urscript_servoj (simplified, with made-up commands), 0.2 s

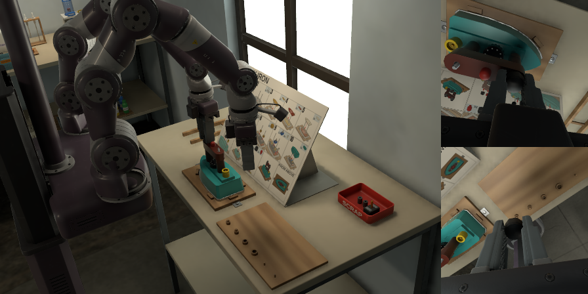R joints 14 0 26 113 0 41 -166, 359 -264 1025, 1 0 -100, -46 -89 0, 23. L joints -31 13 29 101 0 38 -143, 368 0 975, 0 0 -100, -9 100 0, 24. Torso joints 718. Base. Camera -113 -1151 1664, 36 79 -51, 88 -46 -10
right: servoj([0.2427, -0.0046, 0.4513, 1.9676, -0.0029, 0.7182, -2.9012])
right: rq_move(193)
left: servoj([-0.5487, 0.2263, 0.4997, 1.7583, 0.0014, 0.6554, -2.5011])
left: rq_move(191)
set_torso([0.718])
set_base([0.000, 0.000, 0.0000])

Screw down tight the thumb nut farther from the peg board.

right: rq_move(255)
left: servoj([-0.5486, 0.2244, 0.5000, 1.7604, 0.0012, 0.6560, -2.5163])
left: rq_move(153)
